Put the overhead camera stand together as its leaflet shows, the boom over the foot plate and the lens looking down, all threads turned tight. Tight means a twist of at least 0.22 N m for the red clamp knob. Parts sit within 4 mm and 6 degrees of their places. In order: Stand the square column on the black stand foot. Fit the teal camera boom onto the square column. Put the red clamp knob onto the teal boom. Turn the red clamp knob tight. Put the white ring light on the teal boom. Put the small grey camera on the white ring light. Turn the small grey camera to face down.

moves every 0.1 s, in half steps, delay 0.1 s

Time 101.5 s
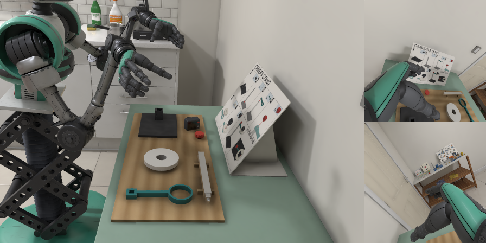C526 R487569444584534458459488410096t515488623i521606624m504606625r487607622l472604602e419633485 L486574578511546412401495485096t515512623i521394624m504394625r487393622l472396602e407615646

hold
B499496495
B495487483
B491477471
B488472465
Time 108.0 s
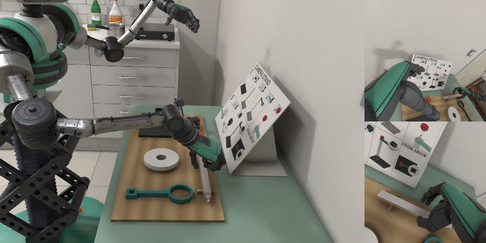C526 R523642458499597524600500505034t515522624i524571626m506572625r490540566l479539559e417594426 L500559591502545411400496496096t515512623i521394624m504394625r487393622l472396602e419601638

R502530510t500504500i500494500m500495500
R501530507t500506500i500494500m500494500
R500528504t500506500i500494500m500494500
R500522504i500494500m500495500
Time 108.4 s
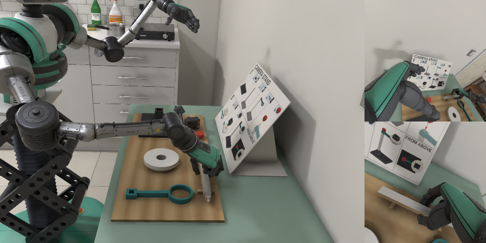C526 R524647460499597524600500505023t515527625i524564626m506566626r490540566l479539559e418596427 L500559591502545411400496496096t515512623i521394624m504394625r487393622l472396602e419601638

R500512504t500505500i500494500m500494500
R499506502t500500499i500499500m500494500
Rt500503499i499497499m500499499
Rt500510497i499494498m500497498r500500499
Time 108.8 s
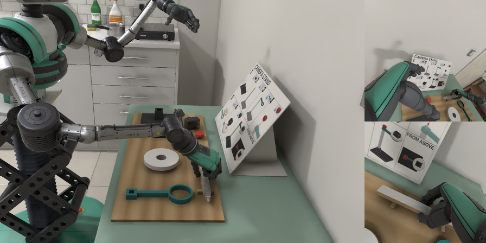C526 R524650460499597524600500505018t515528625i524561626m507561626r490540566l479539559e418597428 L500559591502545411400496496096t515512623i521394624m504394625r487393622l472396602e419601638

R500502500t501518495i499492497m499495497r500500497l500500497
Rt502520494i498490497m499493497
Rr500500497
R500496500m500492497r500500497l501501498
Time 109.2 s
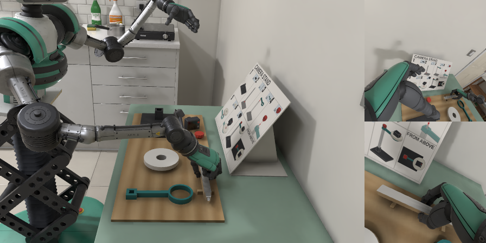C526 R524650460499597524600500505015t515531624i524560626m506561625r490540563l479539557e418597428 L500559591502545411400496496096t515512623i521394624m504394625r487393622l472396602e419601638

R499482502r500500497l501501498
R497464510497496496500r500500497l501501498
R489448528491490486500r500500497l500500498
R480442551484482475500 L497498501
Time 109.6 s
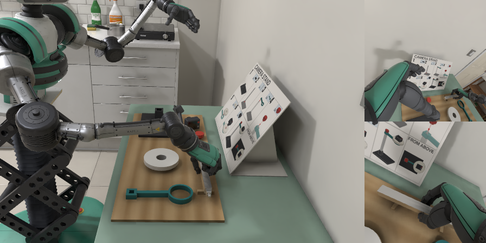C526 R523645462500597522600498507015t515531624i523560626m507561625r490540560l479540554e417597427 L500559591502545411400495496096t515512623i521394624m504394625r487393622l472396602e419601638

R471438573478474465500r500501497l500500498
R463436591473468456500
R455436605469466452500
R449440613467464451500r499501499l500501499
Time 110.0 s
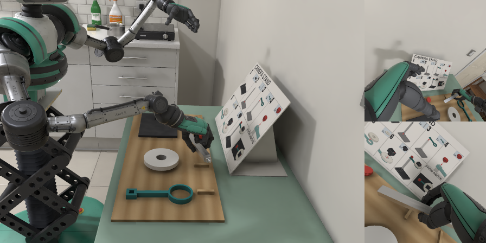C526 R516631480529596505590471532015t515531624i523560626m507561625r490541557l479540552e411594421 L500559591502545411400496496096t515512623i521394624m504394625r487393622l472396602e419601638

R447444617468466449500
R444448618468466449500
R443452617468468449500r500501499l500501499
R441458616465470450500e514534525
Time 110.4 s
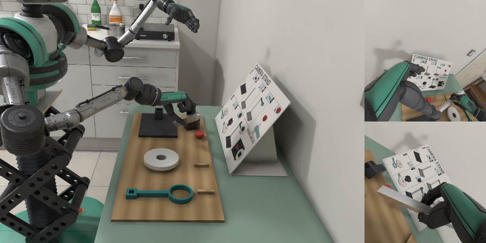C526 R506619505562578495564453561015t515531624i523560626m507561625r490542557l478542551e410599424 L500559591502545411400495496096t515512623i521394624m504394625r487393622l472396602e419601638

R439462615465470450500
R439468615465472450500
R436474616465472450500
R435478615464474452500
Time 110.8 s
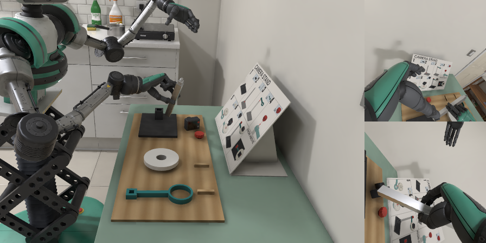C526 R495612526584553494536452581015t515531624i523560626m507561625r490542556l478542551e413606430 L500559591502545411400495496096t515512623i521394624m504394625r487393622l472396602e419601638

R437484611465474454500e527534555
R439490601467476455500e527524551
R448498586469480461500
R458506566472484467500
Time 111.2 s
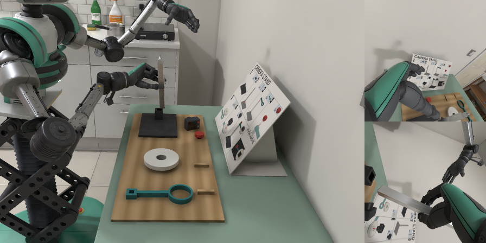C526 R481607551598518502504470595015t515531624i523560626m507561625r490542556l478542551e419615444 L500559591502545411400495496096t515512623i521394624m504394625r487393622l472396602e419601638

R473510542479486475500
R483512523486490484500
R493506510492494494500
R498502504496498498500
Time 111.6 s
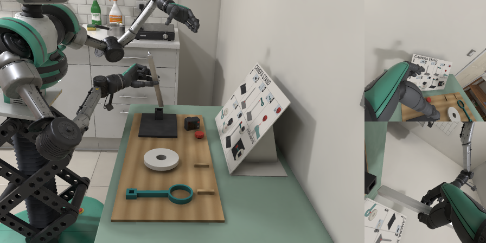C526 R476609558600505507494482598015t515531624i523560626m507561625r490542556l478542551e420616446 L500559591502545411400496496096t515512623i521394624m504394625r487393622l472396602e419601638

hold
hold
R498500499
R496504498501498503500
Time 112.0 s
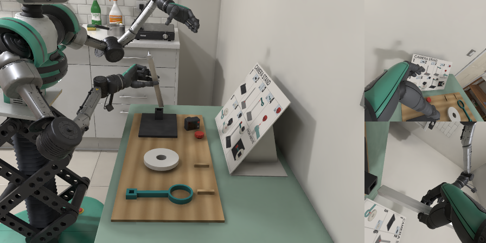C526 R477609558600505507494482598015t515531624i523560626m507561625r490542556l478542551e420616446 L500559591502545411400496496096t515512623i521394624m504394625r487393622l472396602e419601638

R496508500500498504500
R497508501500498504500
R497510501
R498512499
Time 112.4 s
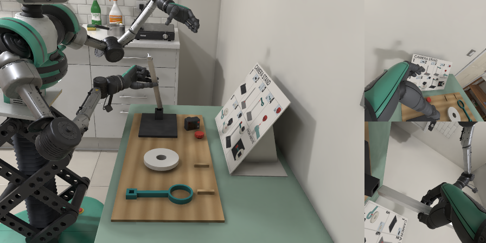C526 R476611558599508509493482598015t515531624i523560626m507561625r490542556l478542551e420616446 L500559591502545411400496496096t515512623i521394624m504394625r487393622l472396602e419601638

R497510496
R494504494
R492500494
R496500495499500502500
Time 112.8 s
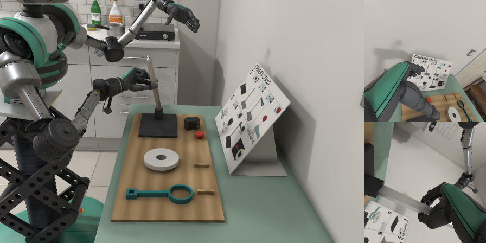C526 R475613557599508509493482598015t515531624i523560626m507561625r490542556l478542551e418617445 L500559591502545411400496496096t515512623i521394624m504394625r487393622l472396602e419601638

R502504501495500504500t501518494i499490496r500501500
R506504506493500505500
R507504508493500505500
R507504508494500508500
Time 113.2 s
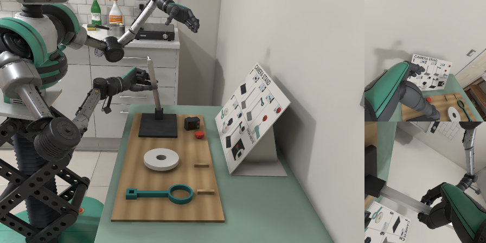C526 R476614558599511508493485599015t515531624i524560626m507561625r490543556l478542551e421615446 L500559591502545411400496496096t515512623i521394624m504394625r487393622l472396602e419601638

R507504508494500508500
R507504508492500507500
R507504508492500507500
R507506508494500508500
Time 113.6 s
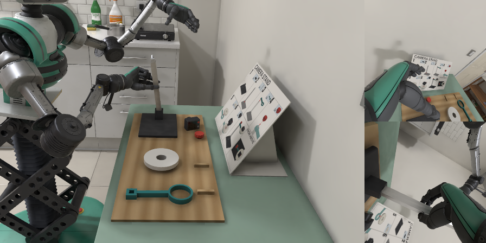C526 R477614559598516508494489599015t515531624i524560626m507561625r490543556l478542551e423614447 L500559591502545411400496496096t515512623i521394624m504394625r487393622l472396602e419601638

R506508506494500508500
R506508506493500505500
R506508506493500505500
R506510506494500506500
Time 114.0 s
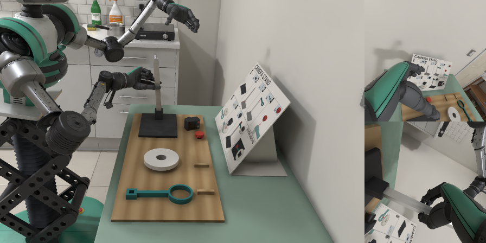C526 R479615561598520507494494600015t515531624i524560626m507561625r490543556l478542551e426612449 L500559591502545411400496496096t515512623i521394624m504394625r487393622l472396602e419601638

R505508507494500506500
R505506507494500506500
R504504505
R502506501497500501500
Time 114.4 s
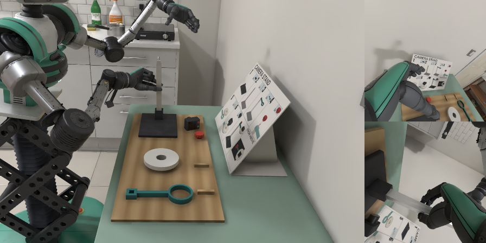C526 R480618562597525506494498600015t515531624i524560626m507561625r490543556l478542551e429611452 L500559591502545411400495496096t515512623i521394624m504394625r487393622l472396602e419601638

R499510502
R499510502499500502500
R502510501499500502500
R502510501
